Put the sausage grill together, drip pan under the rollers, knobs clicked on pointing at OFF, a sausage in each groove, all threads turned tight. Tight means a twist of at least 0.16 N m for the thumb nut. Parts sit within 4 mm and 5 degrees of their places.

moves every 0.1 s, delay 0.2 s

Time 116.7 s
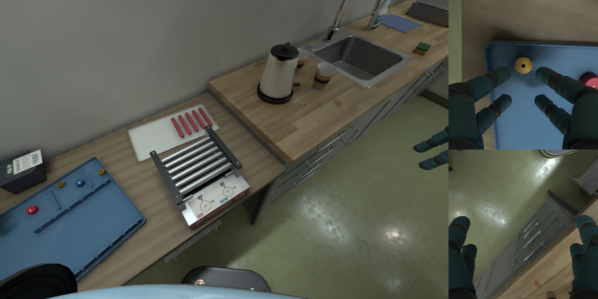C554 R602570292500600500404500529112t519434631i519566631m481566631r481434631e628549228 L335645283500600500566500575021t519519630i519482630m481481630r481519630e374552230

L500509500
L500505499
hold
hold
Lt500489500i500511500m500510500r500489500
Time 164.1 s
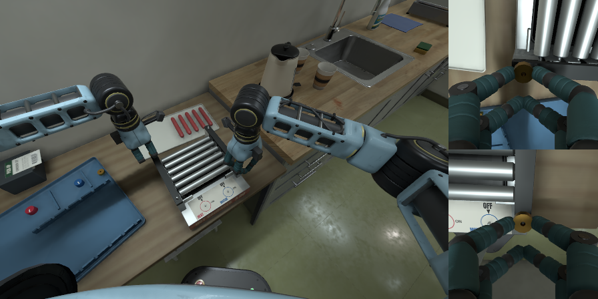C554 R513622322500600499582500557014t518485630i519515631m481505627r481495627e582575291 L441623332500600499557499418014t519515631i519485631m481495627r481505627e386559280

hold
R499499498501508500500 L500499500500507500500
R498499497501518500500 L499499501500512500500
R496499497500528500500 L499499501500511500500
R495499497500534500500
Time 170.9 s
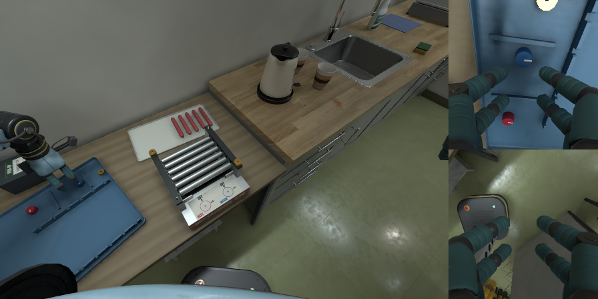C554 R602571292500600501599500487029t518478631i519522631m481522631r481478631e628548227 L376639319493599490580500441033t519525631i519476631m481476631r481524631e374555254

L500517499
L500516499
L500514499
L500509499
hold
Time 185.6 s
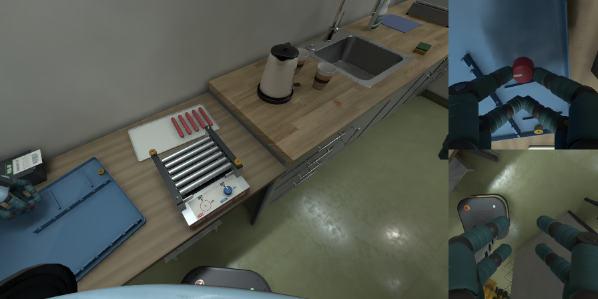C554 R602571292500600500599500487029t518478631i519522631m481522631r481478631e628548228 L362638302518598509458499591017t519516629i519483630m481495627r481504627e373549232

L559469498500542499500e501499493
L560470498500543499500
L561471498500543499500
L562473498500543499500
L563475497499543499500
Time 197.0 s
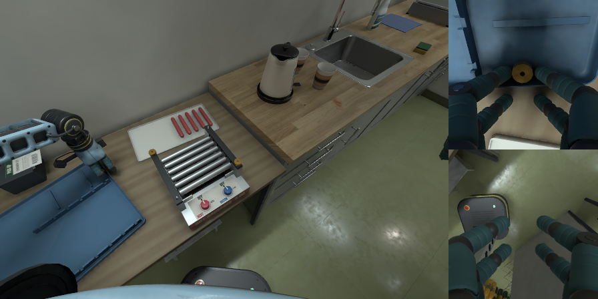C554 R602571292500600500599500487029t518478631i519522631m481522631r481478631e628548227 L396649337500600500431500572018t519517632i519482632m481484631r481519632e380561269

Lt500486494i500520491m500518492r500482492
Lt500476487i500534480m500531481r500469481
Lt500475487i500537477m500530480r500470481
Lt499479490i500533482m500519488r500481488
Lt499478489i500535479m500521486r500479486
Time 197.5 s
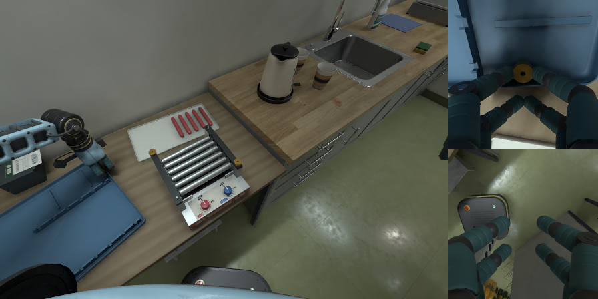C554 R602571292500600500599500487029t518478631i519522631m481522631r481478631e628548227 L396649336500600500431500572014t519514630i519484631m481496627r481506627e380562269

Lm500522486r500478486
Li500536478
hold
hold
L500493500
L501484500
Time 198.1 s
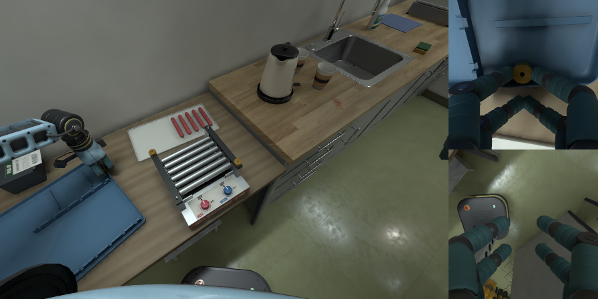C554 R602571292500600500599500487029t518478631i519522631m481522631r481478631e628548227 L396649336500600500431500572014t518514630i519484631m481496627r481506627e380562269

L508474502
L518468504
L531464509
L541462513
L548463515
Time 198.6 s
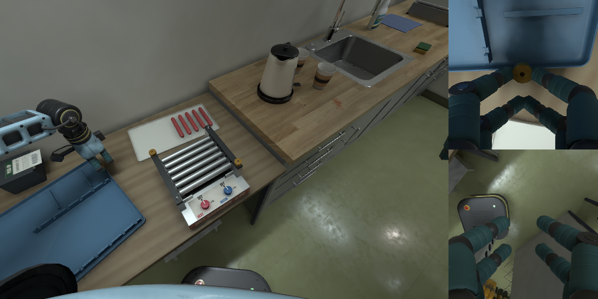C554 R602571292500600500599500487029t518478631i519522631m481522631r481478631e628548227 L402638338500600501431500572014t518514630i519484631m481496627r481506627e379559269

L551464515
L552466516e517494529
L554468516
L555472516
L556475517
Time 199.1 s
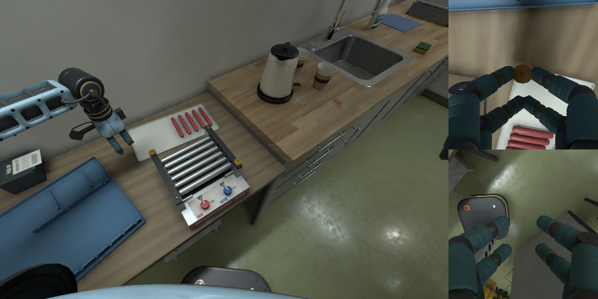C554 R602571292500600500599500487029t518478631i519522631m481522631r481478631e628548227 L424623345500600500431500572014t518514630i519484631m481496627r481506627e385558279

L558477518
L559480518500500500500
L559483517
L560486518
L560492518
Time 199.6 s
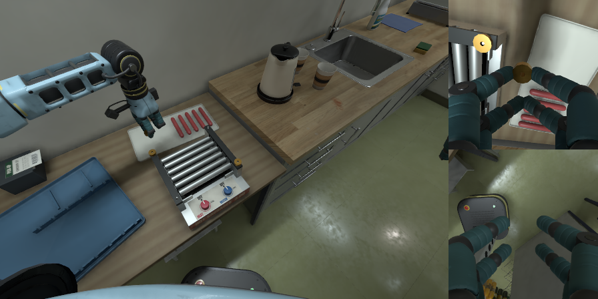C554 R602571292500600500599500487029t518478631i519522631m481522631r481478631e627548227 L449613353500600500431500572014t518514630i519484631m481496627r481506627e400556295

L561497518
L560504518t501479490i499536478
L559508518i499536478
L553511516i499536478
L545512513i499536478
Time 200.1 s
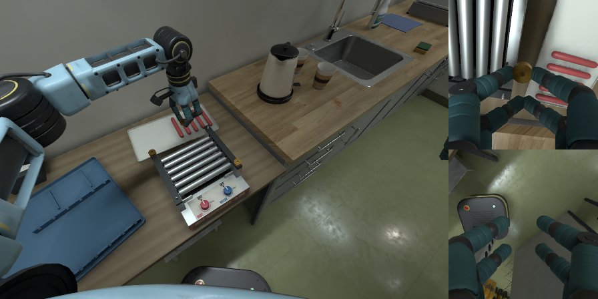C554 R602571292500600500599500487029t518478631i519522631m481522631r481478631e627548227 L476613362500600499431500572014t519514630i519484631m481496627r481506627e424557306

L529514509i499536478
L515515505i499536478
L505511502t499479490i499536478
Li499536478
L499501499i499536478
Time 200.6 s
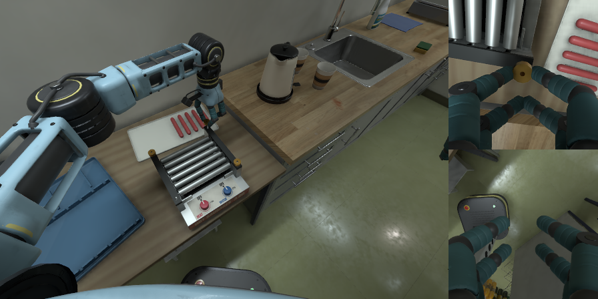C554 R602571292500600500599500487029t518478631i519522631m481522631r481478631e627548227 L489619366500600499431500572014t519514630i519484631m481496627r481506627e438559308

Li499536477
Li499536477
Li499536477
Li499536477
Li499536477
L498499499i499536477
Li498536477
Li498536477
Li498536477
Li498536477
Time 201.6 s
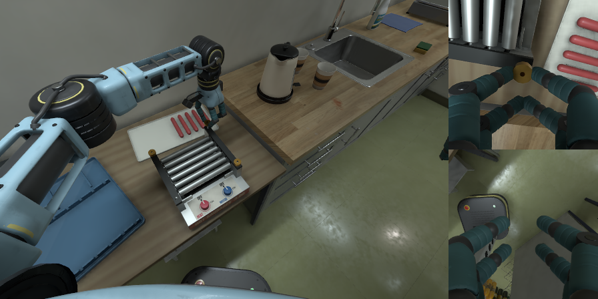C554 R602571292500600500599500487029t518478631i519522631m481522631r481478631e627548227 L489619366500600500431500572014t519514630i519484631m481496627r481506627e438559308

Li498536477
L499501498499500499500i498536477
L499502498498500498500i498536477
L499503498497500497500i498536477
L499504499498500497500i498536477
L499505499i498536477
L499505499i498536477
L499505499i498536477
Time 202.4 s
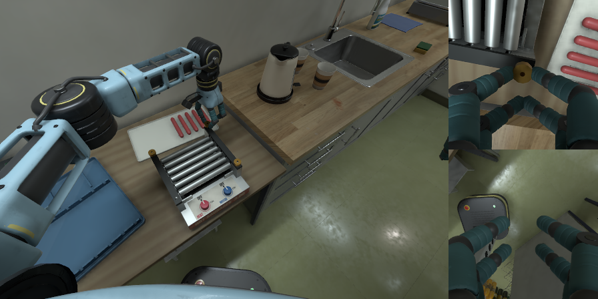C554 R602571292500600500599500487029t518478631i519522631m481522631r481478631e627548227 L489621366503600497431504572014t519514630i519484631m481496627r481506627e438560308

L499505499i498536476
L499504499i498536476
Li498536477
L499499499i498536476m500522485
Li498537476
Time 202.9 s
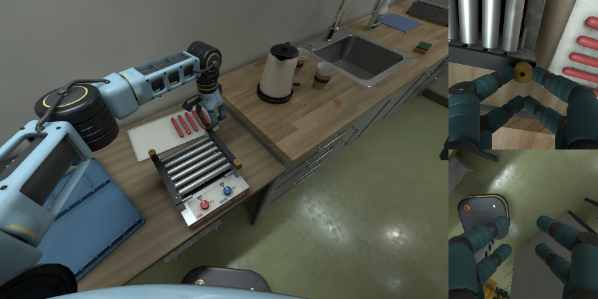C554 R602571292500600501599500487029t518478631i519522631m481522631r481478631e627548227 L489623366503600497431504572014t519514630i519484631m481496627r481506627e439561308

Li498537476
Li498537476
Li498537476
Li498537476
Lt500481492i498532481m500519488r500481488
L498500499t500492497i499515494m500508496r500492496
Lt500501500i500499500m500499500r500501500
Lt500503500i500497500m500497500r500503500
Lt500504500i500496500m500496500r500504500
Lt500506500i500496500m500490502r500508502
Lt500504501m500489503r500510503
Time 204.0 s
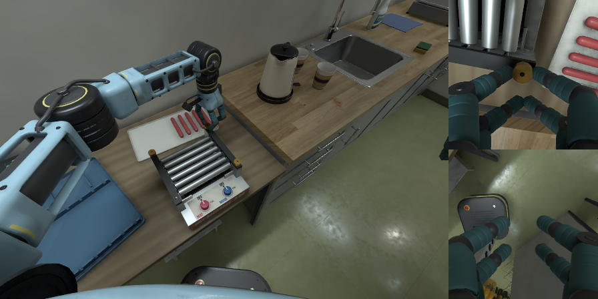C554 R602571292500600500599500487029t518478631i519522631m481522631r481478631e627548227 L489622366503600497431504572020t519517631i519481631m481493627r481508627e439561308

Li500499500m500490503r500509503
L499498498m500493502r500506502
L499493498r500504501
L499486498500501500500m500497501
L493481496500506500500
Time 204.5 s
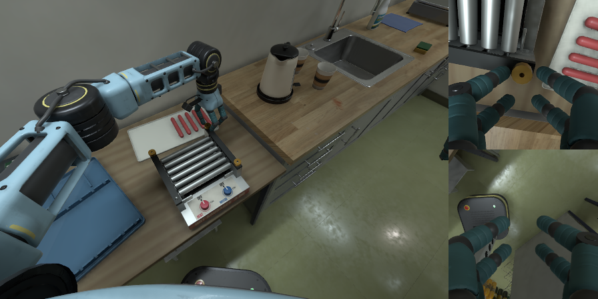C554 R602571292500600500599500487029t518478631i519522631m481522631r481478631e627548227 L489622366503600497431504572027t519522631i519478631m481481631r481519631e438561308

L486480493500513500500
L476483488500522500500
L468487484500530500500
L468492484500529500500
L474495487500524500500
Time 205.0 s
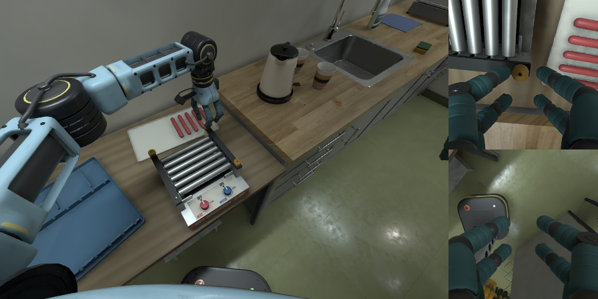C554 R602571292500600500599500487029t518478631i519522631m481522631r481478631e627548227 L484615363503600497445504583027t519522631i519478631m481479631r481521631e429558307

L484498492499515500500
L492499496
hold
hold
hold
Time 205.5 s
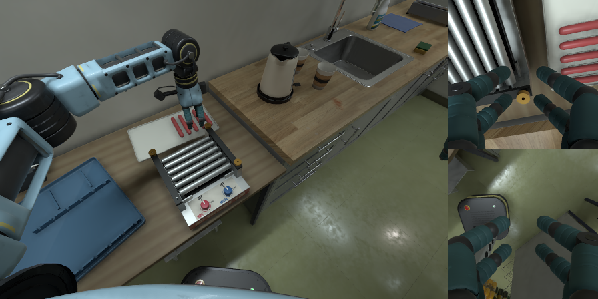C554 R602571292500600500599500487029t518478631i519522631m481522631r481478631e627548227 L475613359502600496470504595027t519522631i519478631m481479631r481521631e422557306

hold
B500499504
B501496511
B503493521
B504489531
B505486540
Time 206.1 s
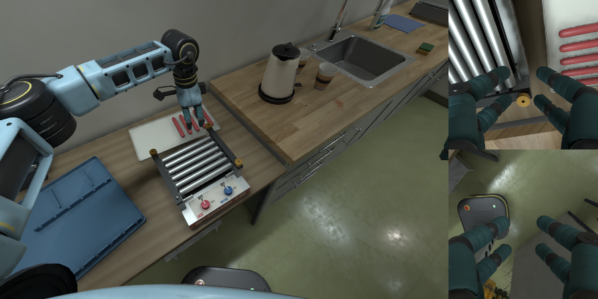C554 R602571292500600501599500487029t518478631i519522631m481522631r481478631e628548228 L475613359502600496470504595027t519522631i519478631m481479631r481521631e422557305

B506484548
B508482555
B509479562
B509477568
B510476573
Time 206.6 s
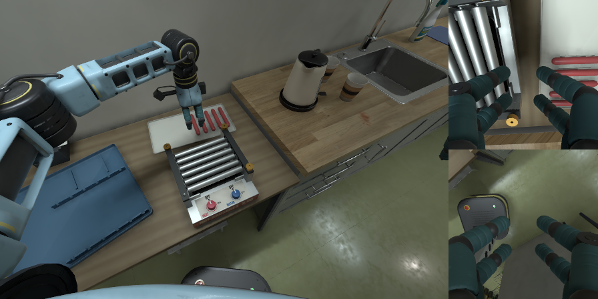C554 R602571292500600501599500487029t518478631i519522631m481522631r481478631e628548231 L475613360502600496470504595027t519522631i519478631m481479631r481521631e421557304

B511475577
B511473580
B511473581
B512473581
B512474580
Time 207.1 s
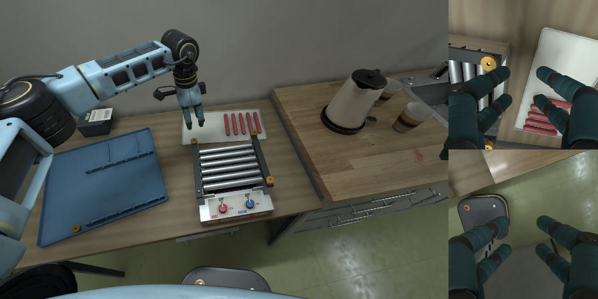C554 R602571292500600500599500487029t518478631i519522631m481522631r481478631e627548227 L475613359502600496470504595027t519522631i519478631m481479631r481521631e422557306

B511474578
B510475575
B510476571
B509478565
B508480559
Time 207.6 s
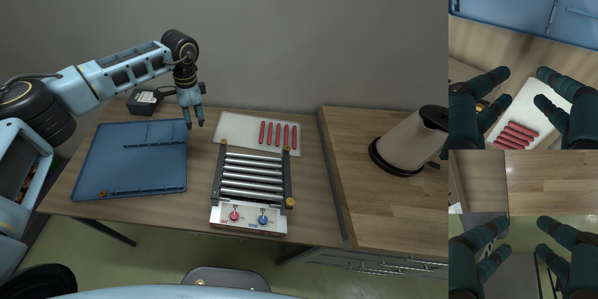C554 R602571292500600500599500487029t518478631i519522631m481522631r481478631e628548230 L475614359502600496470504595027t519522631i519478631m481479631r481521631e421557304

B507483552
B506486544
B504488535
B503491526
B502494517
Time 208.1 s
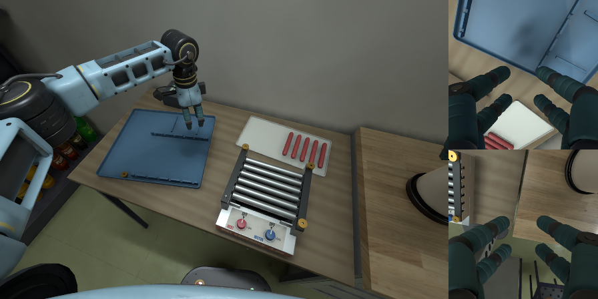C554 R602571292500600500599500487029t518478631i519522631m481522631r481478631e628548228 L475614359502600496470504595027t519522631i519478631m481479631r481521631e421557305

hold
hold
hold
hold
hold
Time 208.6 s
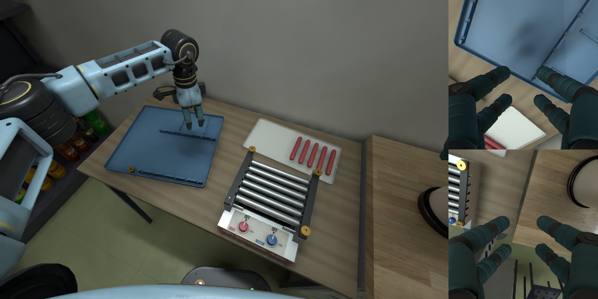C554 R602571292500600500599500487029t518478631i519522631m481522631r481478631e627548227 L475613359502600496470504595027t519522631i519478631m481479631r481521631e422557305

L493502497501497499500t500501500i500499500m500498500r500502501
L485505494502494497500
L472511489504490495500r500502500
L462515486506486494500
L454518483508482493500
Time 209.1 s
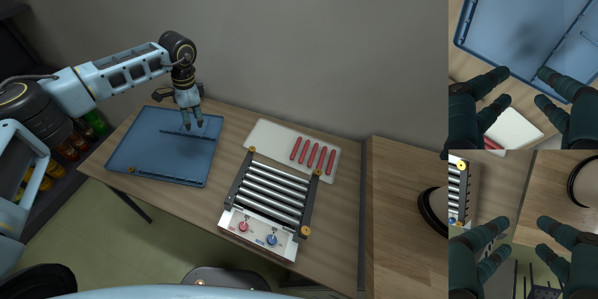C554 R602571292500600500599500487029t518478631i519522631m481522631r481478631e627548226 L472615358504600498466503594029t519522632i519478632m481477631r481522631e415559303

L451519481509480492500
L450520480509480492500
L449521480509480493500
L449521480510480494500
L450521480510480495500
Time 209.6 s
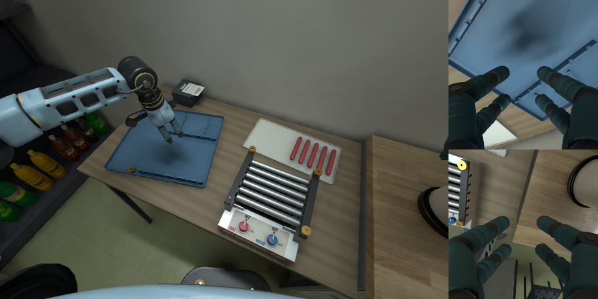C554 R602571292500600500599500487029t518478631i519522631m481522631r481478631e627548227 L453623352513598513441497581029t519523632i519477632m481477631r481523631e392562286

L450521480511480495500
L451521480511480496500
L453520481511480497500
L457519483510482497500
L466515486508486498500
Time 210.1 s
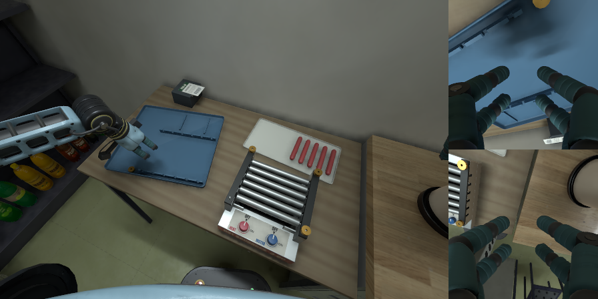C554 R602571292500600500599500487029t518478631i519522631m481522631r481478631e628548227 L431632344513593534419491558029t519523632i519477632m481477631r481523631e378560265

L475510490505490499500
L486505494503494500500
hold
hold
hold
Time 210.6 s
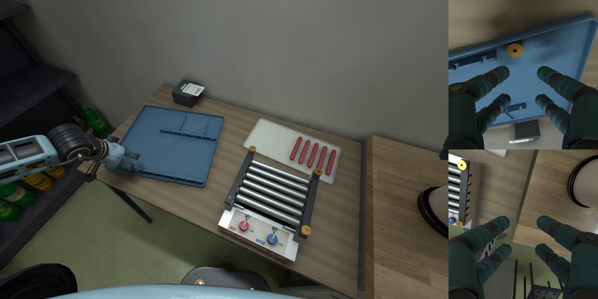C554 R602571292500600500599500487029t518478631i519522631m481522631r481478631e628548227 L419638340509589544410488542029t519523632i519477632m481477631r481523631e375558257

hold
hold
hold
L501500500
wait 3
L500506499
